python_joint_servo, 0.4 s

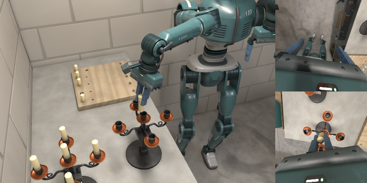R joints 113 -6 104 64 63 77 0, 545 -494 1194, 11 -21 -97, -83 -56 3, 19. L joints 117 12 -89 85 -64 99 -105, 416 -4 1257, 0 0 -100, 0 -100 0, 110. Torso joints 492. Base. Camera 1214 -563 1780, -77 7 -63, 10 99 -2
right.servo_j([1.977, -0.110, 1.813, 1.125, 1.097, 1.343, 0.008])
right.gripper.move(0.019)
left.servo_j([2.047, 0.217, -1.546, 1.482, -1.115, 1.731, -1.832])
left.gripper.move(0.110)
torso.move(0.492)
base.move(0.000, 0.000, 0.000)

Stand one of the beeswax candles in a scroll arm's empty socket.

right.servo_j([1.923, -0.093, 1.903, 0.985, 1.149, 1.296, -0.219])
right.gripper.move(0.000)
left.servo_j([2.048, 0.218, -1.545, 1.484, -1.114, 1.731, -1.831])
